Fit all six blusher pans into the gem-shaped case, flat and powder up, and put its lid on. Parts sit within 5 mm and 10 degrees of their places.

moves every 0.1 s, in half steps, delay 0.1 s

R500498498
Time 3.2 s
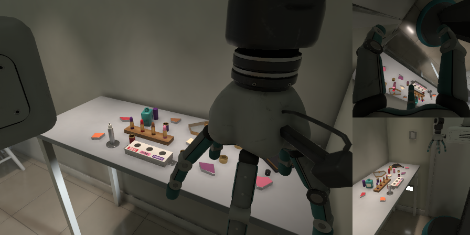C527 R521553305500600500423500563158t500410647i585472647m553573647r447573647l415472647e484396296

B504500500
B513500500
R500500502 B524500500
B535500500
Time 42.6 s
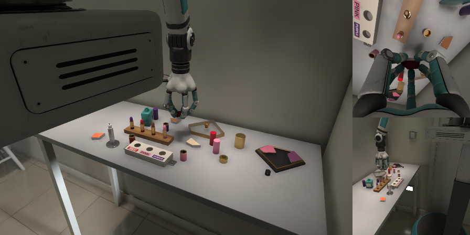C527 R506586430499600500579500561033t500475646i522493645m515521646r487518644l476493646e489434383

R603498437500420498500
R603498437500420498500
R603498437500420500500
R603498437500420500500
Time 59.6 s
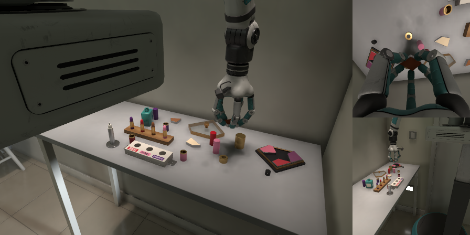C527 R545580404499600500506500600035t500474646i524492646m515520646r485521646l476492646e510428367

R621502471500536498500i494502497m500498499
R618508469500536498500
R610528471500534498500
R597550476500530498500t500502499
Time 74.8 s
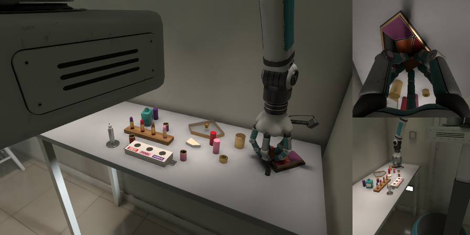C527 R573604394509600502403510476033t500476646i524492646m514519646r486520646l477492646e528452362

R507498503
R509498504
R509498502
R506498501498500511500
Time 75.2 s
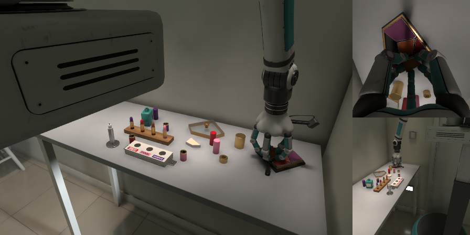C527 R574604395510599502404510476033t500476646i524492646m514519646r486520646l477492646e528453362

R504498497496500519500
R502498498497500517500
R500498498t500503498i496501498m500497499r500497499l504501498
Rt500501500i499501500m500499500r500499500l501500500
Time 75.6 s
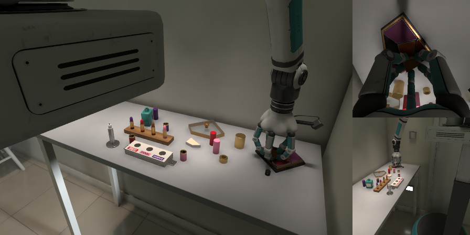C527 R575604395500600500403500475033t500476646i524492646m514519646r486520646l477492646e530456361

Rt500499500i501500500m500501500r500501500l499500500
Rr499501500
Rt500499500i501500500m501501500
Rt500499500i502500500r499501500l499500500
Rt500498500i502499500l499499500
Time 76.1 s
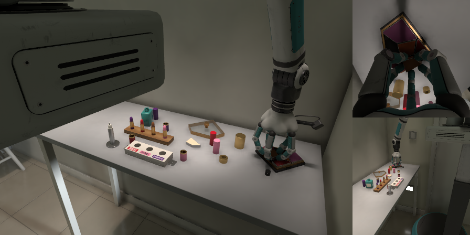C527 R575604396500600500403500475035t500474646i524492646m515521646r485521646l476492646e530456361

hold
hold
hold
Rt500499500i502500500m502502500r499501500l498500500
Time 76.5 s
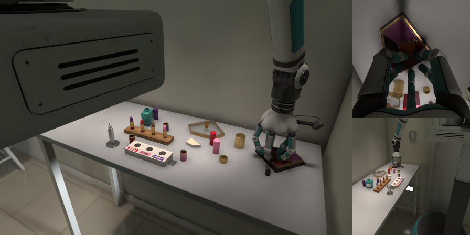C527 R575604396500600500403500475037t500473646i526491646m515521646r485522646l475491646e530456361

Rt500496500i504499500m503503500r498503500l497499500
Rl497499500
Rt500498500i502499500r498502500
hold
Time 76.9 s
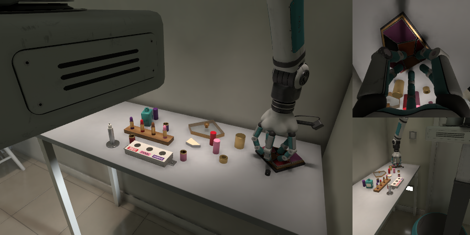C527 R575604395500600500403500475044t500469646i529490646m518524646r483524646l472491646e530456361

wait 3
R500488498
R498474498500502500500t500498500i502499500m501502500r499502500l497499500
R481456506500510500500t500494500i506498500m503505500r496505500l494498500
R458446515500520500500t500491500i509497500m505508500r494508500l491497500
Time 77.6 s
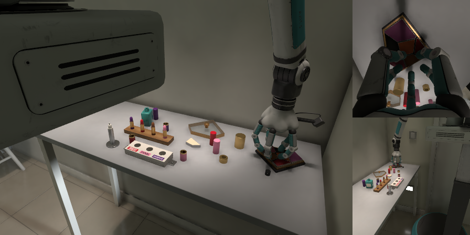C527 R575601396500600500403500477046t500469646i530490646m519525646r482525646l471490646e530454361

R428454525500534500500t500489500i511497500m507510500r493509500l489497500
R401472533500546500500t500491501i509497501m506509501r494508501l490497501
R387486536500552500500m504506500r496505500
R387494538500554500500
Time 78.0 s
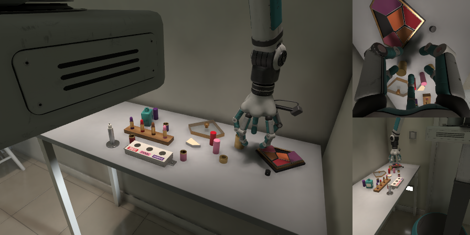C527 R558593402500600500400500504070t500457646i541487646m525535647r475535647l459487646e522443365

R387498538500556500500t500499500i501500500
R387498538500556502500
R387498536500556502500
R389498536500554502500
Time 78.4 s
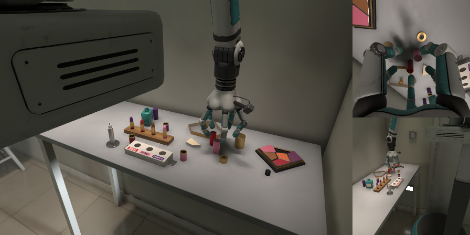C527 R534592410500600500410500544074t500455647i542486647m526537646r473536646l457486647e509438374

R403498533500548502500
R420498527500540500500
R444500516500528500500
R467498509500516502500
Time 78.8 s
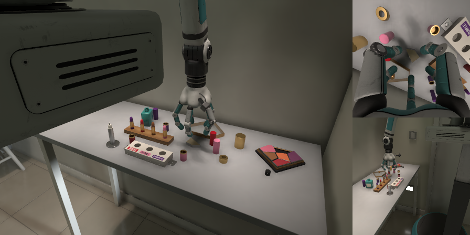C527 R514592417501600499429501570074t500455647i542486647m527537646r473536646l457486647e497436381

R486498503500508502500
hold
hold
hold
hold
